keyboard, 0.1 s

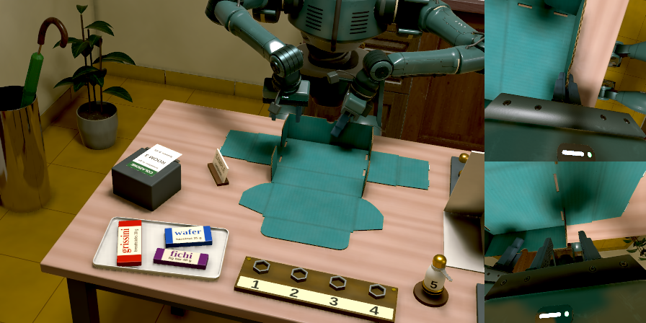R 147 881 1511, 8 92 38, -99 3 14, 50. L 284 932 1531, -38 92 0, 23 9 97, 3. Base. Camera 977, 2 56 83, 100 -4 0

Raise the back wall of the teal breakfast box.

R> a2 r4 s7 k3 q4 l1 z40 L> f1 i2 x3
